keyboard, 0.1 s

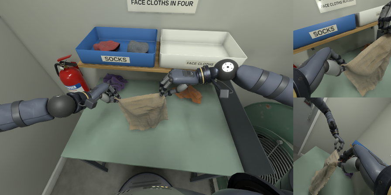R 73 370 315, -51 86 0, -86 -51 10, 0, tips 18 41 124, 22 56 126, 6 53 126, -12 47 122, -28 49 109. L -137 435 340, 49 85 19, -18 31 -93, 0, tips 13 -37 124, 22 -50 126, 7 -50 127, -13 -48 122, -27 -49 109. Base. Head -6 52. Camera 1487, 0 78 62, 100 0 0

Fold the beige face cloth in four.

R> d1 f4 w2 i1 e1 j1 L> a2 r4 w1 e1 j3
